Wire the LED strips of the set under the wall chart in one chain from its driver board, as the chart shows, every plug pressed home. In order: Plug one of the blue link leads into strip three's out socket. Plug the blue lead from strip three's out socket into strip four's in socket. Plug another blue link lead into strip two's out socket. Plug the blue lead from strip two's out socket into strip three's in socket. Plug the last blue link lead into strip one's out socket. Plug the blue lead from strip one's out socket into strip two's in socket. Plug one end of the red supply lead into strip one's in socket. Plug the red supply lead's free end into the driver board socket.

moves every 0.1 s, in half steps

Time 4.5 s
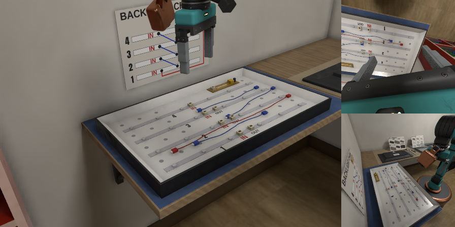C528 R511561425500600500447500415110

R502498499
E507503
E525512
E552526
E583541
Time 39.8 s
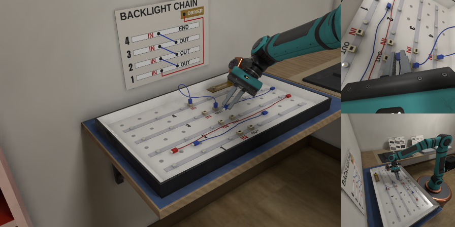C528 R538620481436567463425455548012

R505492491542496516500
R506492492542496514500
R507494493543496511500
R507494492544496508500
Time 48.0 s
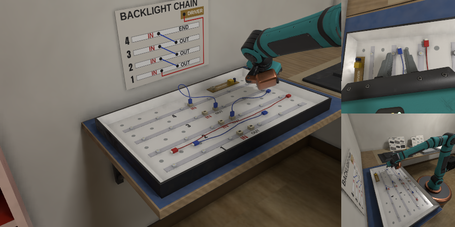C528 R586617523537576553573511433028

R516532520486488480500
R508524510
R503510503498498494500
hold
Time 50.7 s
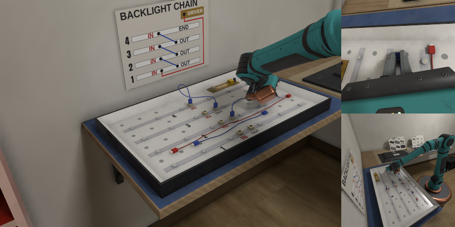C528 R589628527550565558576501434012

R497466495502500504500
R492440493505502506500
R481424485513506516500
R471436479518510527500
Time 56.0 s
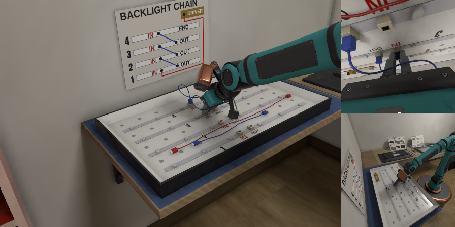C528 R521626487463576554417499444012

hold
hold
R501502498
R501498498499500497514
R501496498499500497509
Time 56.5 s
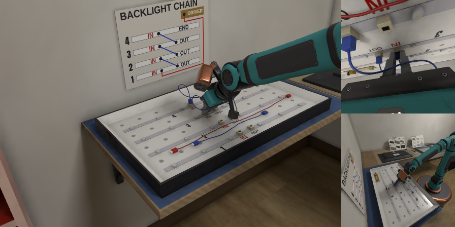C528 R521626487464576554417500444022

hold
hold
hold
hold
R512472483
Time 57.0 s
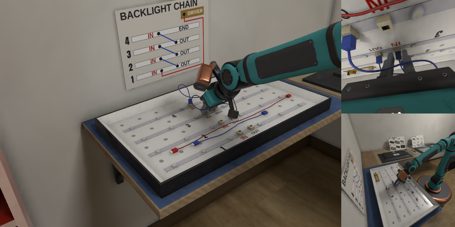C528 R521626487464577553417500444021

R523444470500498500510
R530408466506496494500
R532396475511492487500
R531402489516488476500
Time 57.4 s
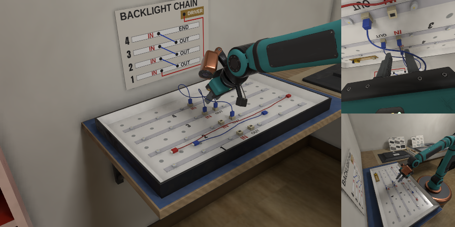C528 R526611482466576555419506442031

R535420496518486470500
R535442500521484464500
R537454499519484464500
R537462497520484461500
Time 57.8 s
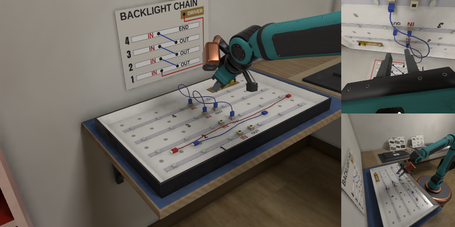C528 R533601482477575562429530436031

R537468498517484460500
R534474499515484460500
R534478499512484459500
R534480498511486459500
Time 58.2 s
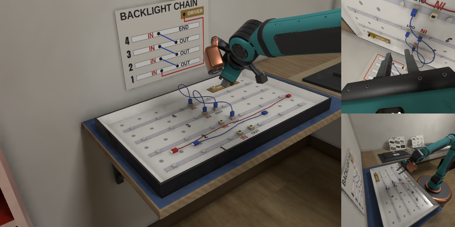C528 R539596482489574567447552433031

R534482497508486458500
R534484498506486458500
R534486499505486458500
R534490498502486458500
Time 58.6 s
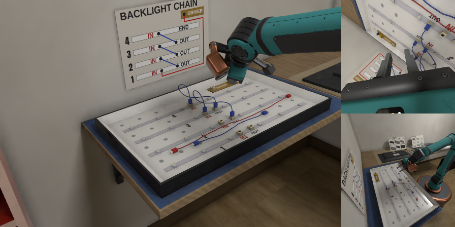C528 R545594483502572569469566432031

R534494498501486458500
R534496497498486456500
R534498498497488456500
R532498499494488456500
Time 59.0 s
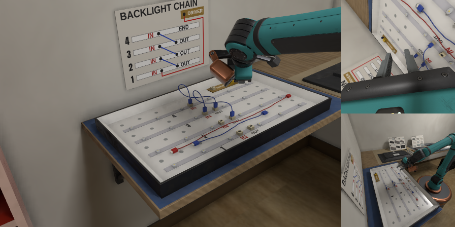C528 R551594482515571569494571429031

R532502498493488459500
R532504497491488459500
R532506497488488458500
R531508498487490458500
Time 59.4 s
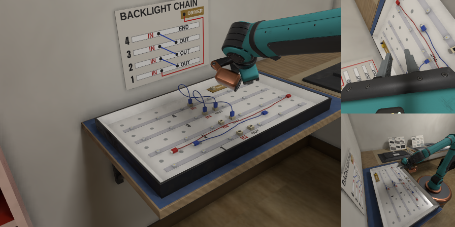C528 R557595482528569567518565426031

R529510500484490459500
R529514499483490459500
R530516500479490461500
R530520499478490461500
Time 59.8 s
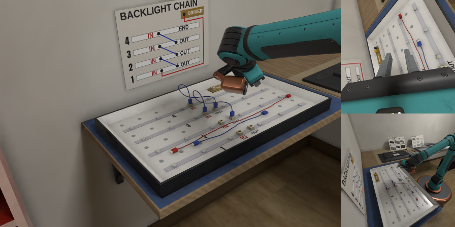C528 R562598483541568561537549421031

R530524498478490464500
R530530497477490465500
R530534498476490465500
R530544500472490465500
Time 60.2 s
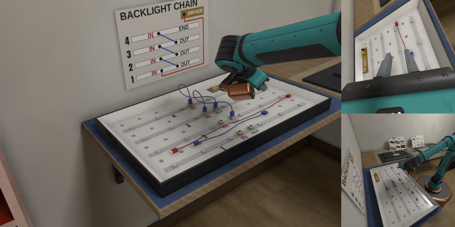C528 R567604483552566554551527418031

R528552500471492466500
R525562498472492471500
R520570498477494477500
R514568499483496485500
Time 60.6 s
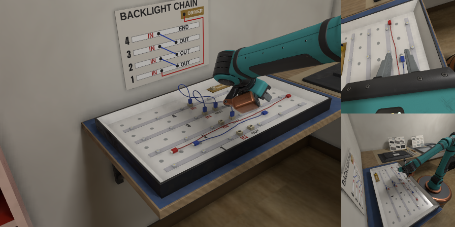C528 R571616483561565546558503419031

R509560498
R503536497
hold
R500500497500500500500
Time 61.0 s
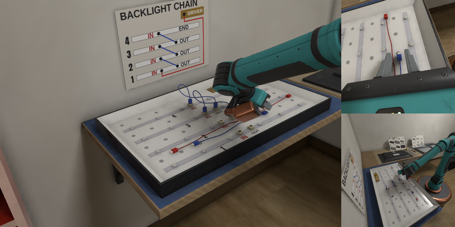C528 R572622483562564545558500419031

hold
hold
R502512499497504505490
R504526502494508508500
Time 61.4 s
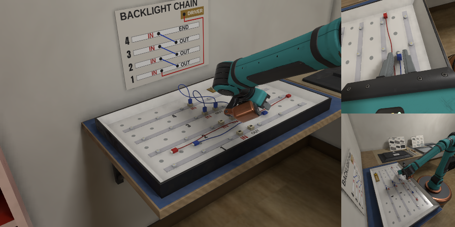C528 R572623483562566543557500418021

R504534505494508508500
R505528503
R503514500
R503504497
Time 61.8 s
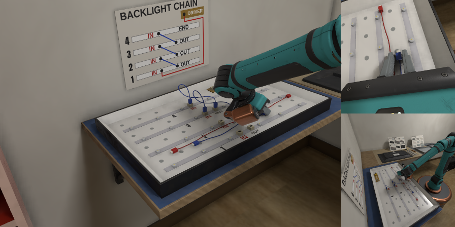C528 R573628484561568540555500417021

hold
R500498497500500500479
hold
hold
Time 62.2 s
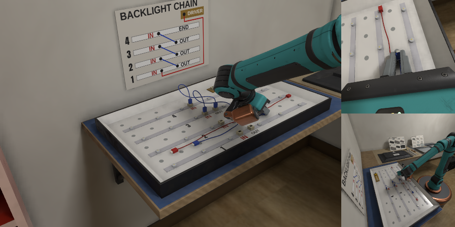C528 R573628484561568540555499417012

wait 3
R499476496507500504500
R497458491514504512500
R495454486523506519500
R494468481530510525500
